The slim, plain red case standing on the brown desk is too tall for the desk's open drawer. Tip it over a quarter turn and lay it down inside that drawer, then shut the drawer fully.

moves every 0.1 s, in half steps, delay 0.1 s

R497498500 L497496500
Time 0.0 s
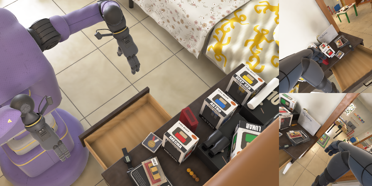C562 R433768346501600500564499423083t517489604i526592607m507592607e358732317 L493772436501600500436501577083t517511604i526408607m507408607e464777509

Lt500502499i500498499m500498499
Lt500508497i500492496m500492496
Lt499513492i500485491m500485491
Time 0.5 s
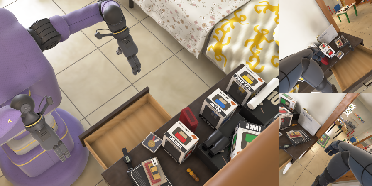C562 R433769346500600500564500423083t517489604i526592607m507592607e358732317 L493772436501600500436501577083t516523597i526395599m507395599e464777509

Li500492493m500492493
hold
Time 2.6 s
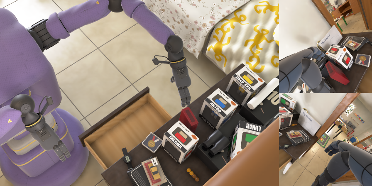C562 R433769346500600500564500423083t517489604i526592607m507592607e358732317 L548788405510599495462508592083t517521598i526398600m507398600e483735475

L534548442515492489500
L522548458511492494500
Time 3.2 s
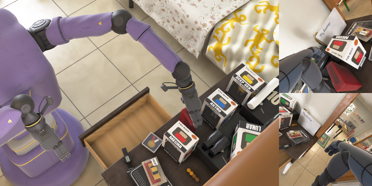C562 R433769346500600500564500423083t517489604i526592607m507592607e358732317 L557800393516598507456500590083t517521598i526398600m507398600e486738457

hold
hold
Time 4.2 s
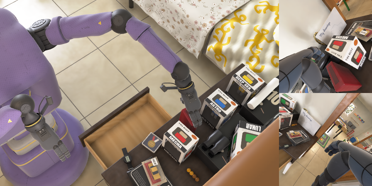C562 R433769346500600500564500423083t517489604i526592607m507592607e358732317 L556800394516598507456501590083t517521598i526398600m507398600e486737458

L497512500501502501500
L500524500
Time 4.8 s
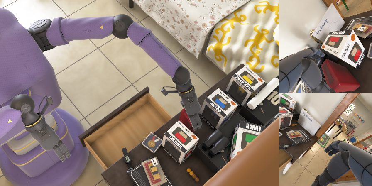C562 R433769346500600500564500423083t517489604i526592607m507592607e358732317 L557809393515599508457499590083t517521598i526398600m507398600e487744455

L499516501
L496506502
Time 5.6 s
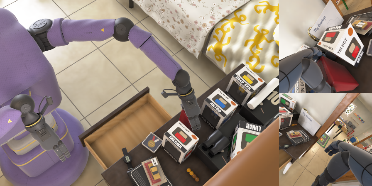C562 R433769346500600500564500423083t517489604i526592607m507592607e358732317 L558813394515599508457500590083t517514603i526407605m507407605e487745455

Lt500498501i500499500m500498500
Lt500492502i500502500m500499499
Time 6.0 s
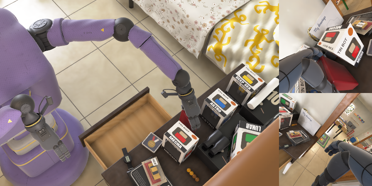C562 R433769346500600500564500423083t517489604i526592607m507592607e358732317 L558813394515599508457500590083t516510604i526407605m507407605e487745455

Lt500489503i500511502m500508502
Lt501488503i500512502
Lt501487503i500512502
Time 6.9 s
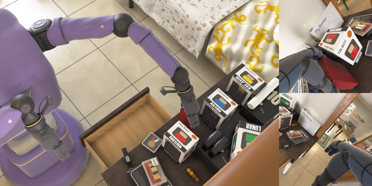C562 R433769346500600500564500423083t517489604i526592607m507592607e358732317 L554808397514599506455501589083t517511604i526408606m507408606e485738464

L427474553489488506500t500478504i500518502m500510502
L417484549485490511500
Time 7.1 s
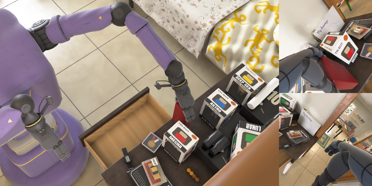C562 R433769346500600500564500423083t517489604i526592607m507592607e358732317 L547805403513599503451503587083t517509605i526408606m507408606e483733473

L407492545481490515500t500478504i500519502m500512502
L401504537478490521500t500477504i500520502
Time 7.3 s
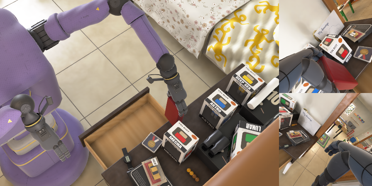C562 R433769346500600500564500423083t517489604i526592607m507592607e358732317 L538805408509600497448507585083t517509605i526408606m507408606e479730482

L398514525477494525500t500475504i500521502
L399528515477498528500
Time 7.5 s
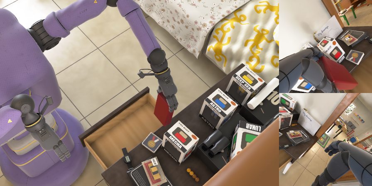C562 R433768346500600500564500423083t517489604i526592607m507592607e358732317 L528806411501599489444510582083t517510604i526409606m507409606e476731491

L401540507479502529500t501472504i500522502m500512502
L408552497480504531500
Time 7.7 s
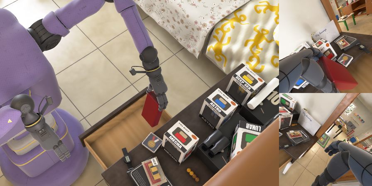C562 R433769346500600500564500423083t517489604i526592607m507592607e358732317 L517810413491598481443511581083t517510604i526409606m507409606e474736497

L417560486480508531500t501470504i500523501m500513502
L428566475483510533500i500525501m500514502
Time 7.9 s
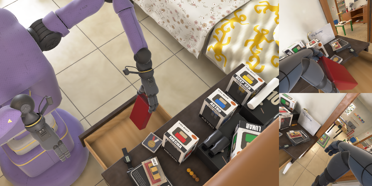C562 R433769346500600500564500423083t517489604i526592607m507592607e358732317 L508817412479594474443510582083t517509605i526408606m507408606e474746501

L436570463486512533500
L449576455489512533500
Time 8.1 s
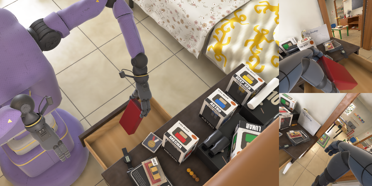C562 R433769346500600500564500423083t517489604i526592607m507592607e358732317 L500824408467589469445508583083t517509605i526408606m507408606e474760501

L458578448491510530500
L467576448494508527500
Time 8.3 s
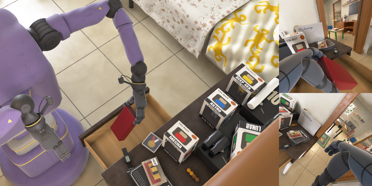C562 R433769346500600500564500423083t517489604i526592607m507592607e358732317 L495833403455583468448505585083t517509605i526409606m507408606e472778499

L476572456494506521500
L483558471496504513500
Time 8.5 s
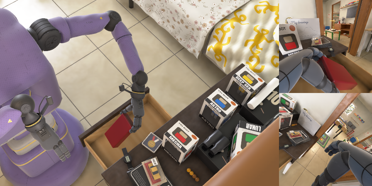C562 R433769346500600500564500423083t517489604i526592607m507592607e358732317 L492842398446578468451501587083t517509605i526409606m507408606e470790493

L488540486499502507500
L494518495
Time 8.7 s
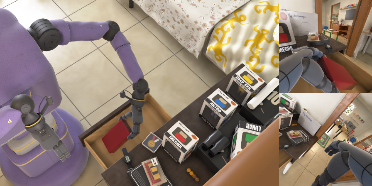C562 R433769346500600500564500423083t517489604i526592607m507592607e358732317 L490848395442575468452500588083t517509605i526409606m507408606e469795490

L496504499
L497498500
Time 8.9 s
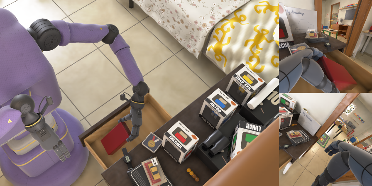C562 R433769346500600500564500423083t517489604i526592607m507592607e358732317 L490850394442575468452500588083t517509605i526409606m507408606e469796490

hold
hold
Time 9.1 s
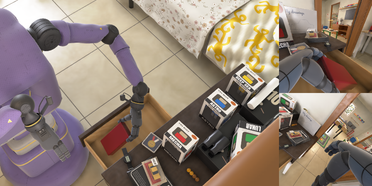C562 R433769346500600500564500423083t517489604i526592607m507592607e358732317 L490850394442575468452500588083t517509605i526409606m507408606e469796490

hold
L499496501
L501496501
hold
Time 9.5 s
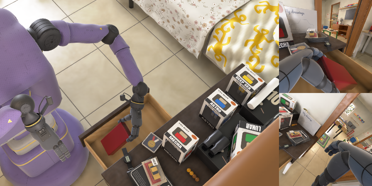C562 R433769346500600500564500423083t517489604i526592607m507592607e358732317 L490850394442575468452500588083t517509605i526409606m507408606e469796490

hold
L497498500
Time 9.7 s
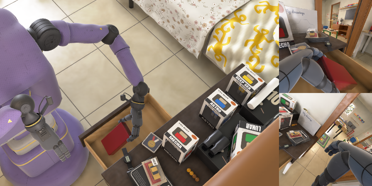C562 R433769346500600500564500423083t517489604i526592607m507592607e358732317 L490850394442575468452500588083t517509605i526409606m507408606e469796490

L494504500
L493514502
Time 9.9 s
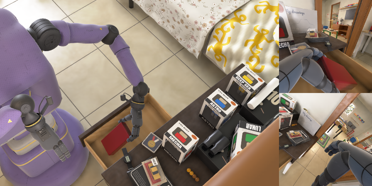C562 R433769346500600500564500423083t517489604i526592607m507592607e358732317 L490851394442575468452500588083t517509605i526409606m507408606e468797489

L496528504t500471503i500526501m500515502
L503536506497500500500
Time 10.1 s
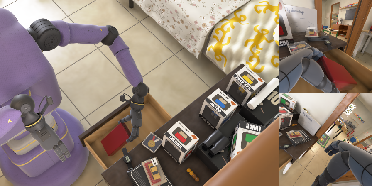C562 R433769346500600500564500423083t517489604i526592607m507592607e358732317 L490854395442575468452500588083t517509605i526409606m507409606e468798489

L515536511
L522534515497500497500
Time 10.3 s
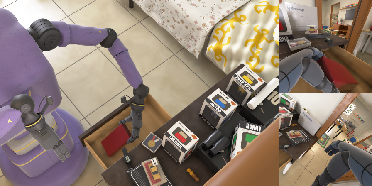C562 R433769346500600500564500423083t517489604i526592607m507592607e358732317 L491858396441574467452501588083t516508605i526409606m507409606e466802487

L523536516
L522538515498500496500
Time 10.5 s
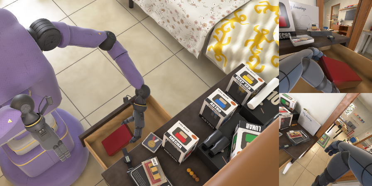C562 R433769346500600500564500423083t517489604i526592607m507592607e358732317 L494862397442574466452502588083t517508605i526409606m507409606e465804485

L520540513
L517536511499500499500
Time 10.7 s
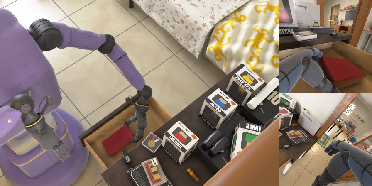C562 R433769346500600500564500423083t517489604i526592607m507592607e358732317 L497867399442574465452503587082t516508605i526410607m507410607e464807482

L512530508497500497500
L507526507
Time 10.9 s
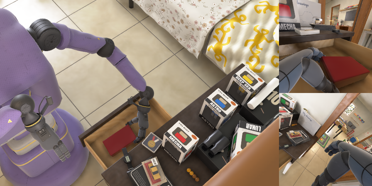C562 R433769346500600500564500423083t517489604i526592607m507592607e358732317 L498871400442573464452505587082t516508605i526411607m507411607e463809479

L504524504
L503520503500500497500
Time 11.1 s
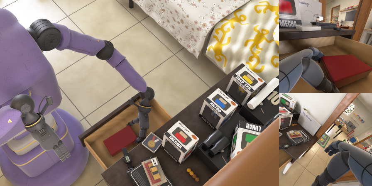C562 R433769346500600500564500423083t517489604i526592607m507592607e358732317 L499873400443573464452505587082t516508605i526411607m507411607e463811477

L503518503
L501514501t501479503i500517501m500509501
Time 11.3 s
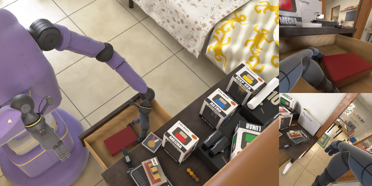C562 R433769346500600500564500423083t517489604i526592607m507592607e358732317 L499876401443573464451506587082t516508605i526411607m507411607e462812475

L500506500t500493502i500506501m500503501
L499500501t500501500i500499500m500499500
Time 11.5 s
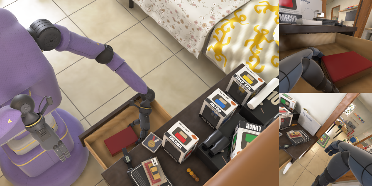C562 R433769346500600500564500423083t517489604i526592607m507592607e358732317 L500877400443574464452506587083t516509605i526411607m507411607e462812473

Lt500502499i500496499m500496499
Lt501503499i500495498m500495498
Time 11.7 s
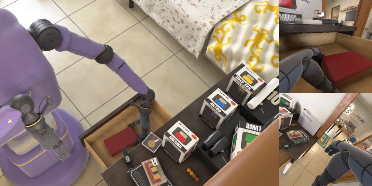C562 R433769346500600500564500423083t517489604i526592607m507592607e358732317 L500877401443574464452506587083t516511604i526409607m507409607e462812473

Lt501509495i500489494m500492496
Li500492496
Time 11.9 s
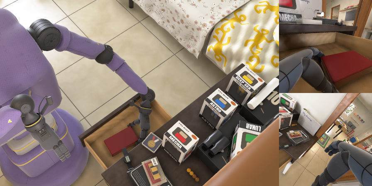C562 R433769346500600500564500423083t517489604i526592607m507592607e358732317 L500877401443574464452505587083t517514603i526405605m507405605e462812474

Lt500505497i500496498
hold
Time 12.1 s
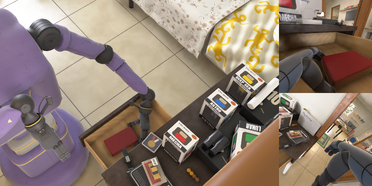C562 R433769346500600500564500423083t517489604i526592607m507592607e358732317 L500877401443574464452505587083t517519600i526401602m507401602e462812474

Lt500499500
hold
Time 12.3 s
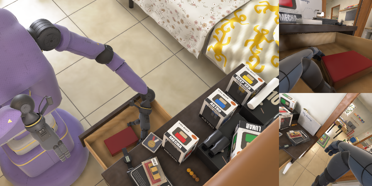C562 R433769346500600500564500423083t517489604i526592607m507592607e358732317 L500877401443574464452505587083t517519600i526401603m507401603e462812474

hold
hold
hold
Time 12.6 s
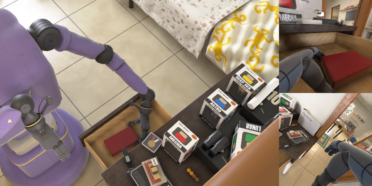C562 R433769346500600500564500423083t517489604i526592607m507592607e358732317 L500877401443574464452505587083t517518600i526401603m507401603e462812474

L497484500
L497468503499500499500
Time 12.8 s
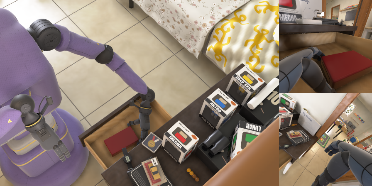C562 R433769346500600500564500423083t517489604i526592607m507592607e358732317 L500876401443574464452505587083t517518600i526401603m507401603e462812474

L495444506496498499500e507474542
L489424512494494500500
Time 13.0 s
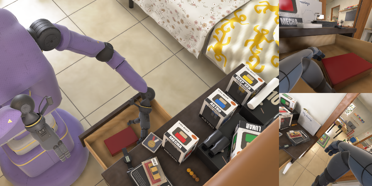C562 R433769346500600500564500423083t517489604i526592607m507592607e358732317 L500871401444574463451507587083t517518600i526401603m507401603e463809479

L482408522492490500500
L474404534489486500500
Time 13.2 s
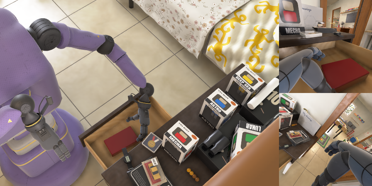C562 R433769346500600500564500423083t517489604i526592607m507592607e358732317 L498862403446573459448509585083t517518600i526401603m507401603e463804488

L469416542489486500500e488440590
L466434545489486500500e481446577
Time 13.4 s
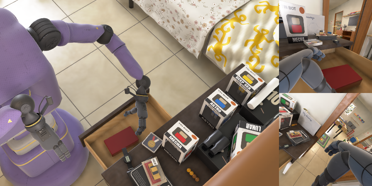C562 R433769346500600500564500423083t517489604i526592607m507592607e358732317 L495853407448571453444513582083t517518600i526401603m507401603e461798499

L464450548487484502500e462466568
L460464553487484499500e436494563
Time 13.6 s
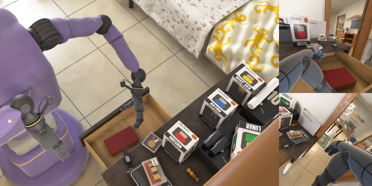C562 R433768346500600500564500423083t517489604i526592607m507592607e358732317 L492847412451569447439516578083t517518600i526401603m507401603e458793506

L459474560489484498500e419510559
L452486570490484499500
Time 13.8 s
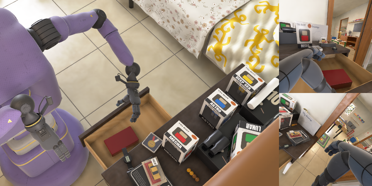C562 R433769346500600500564500423083t517489604i526592607m507592607e358732317 L487844418455567441435520573083t517518600i526401603m507401603e449793513

L444498582487480499500
L440514589486478498500
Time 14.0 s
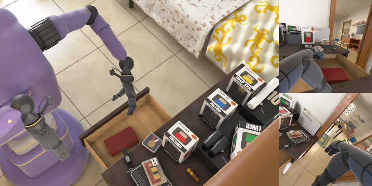C562 R433769346500600500564500423083t517489604i526592607m507592607e358732317 L482844426459565436430523567083t517518600i526401603m507401603e436795519

L439528590489478498500
L444546579490480496500e380532498
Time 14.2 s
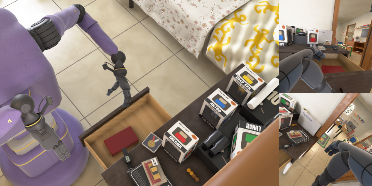C562 R433768346500600500564500423083t517489604i526592607m507592607e358732317 L475847436466562430425527560083t517518600i526401603m507401603e420799522

L453564566490482496500
L468576544493484496500
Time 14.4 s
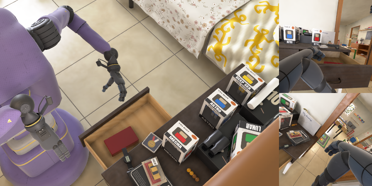C562 R433768346500600500564500423083t517489604i526592607m507592607e358732317 L471854443472560425421530554083t517518600i526401603m507401603e409802520

L484578518494488497500
L501560493497492497500
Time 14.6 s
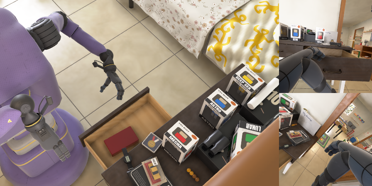C562 R433769346500600500564500423083t517489604i526592607m507592607e358732317 L469863446476558422419532549083t517518600i526401603m507401603e404809515

L516534477
L524512468e533518484
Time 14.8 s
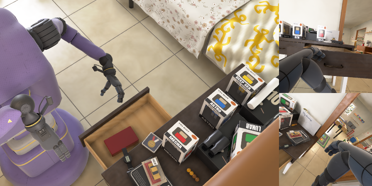C562 R433769346500600500564500423083t517489604i526592607m507592607e358732317 L470867443478558422418533547083t517518600i526401603m507401603e405812511

L530500465500500500500e539512490
L535496456
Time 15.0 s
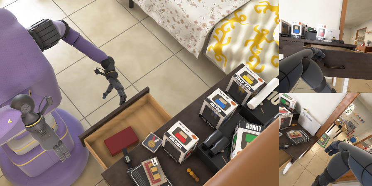C562 R433769346500600500564500423083t517489604i526592607m507592607e358732317 L474868440478558421418533547083t517518600i526402603m507402603e408814510

L544496443
L553496434
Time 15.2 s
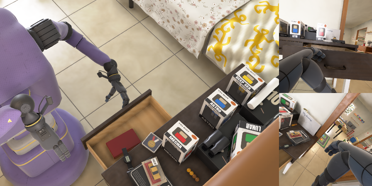C562 R433768346500600500564499423083t517489604i526592607m507592607e358732317 L478868434478558421418533547083t517518600i526402603m507402603e413816507

L557496430
L555496428m500498499e566518460
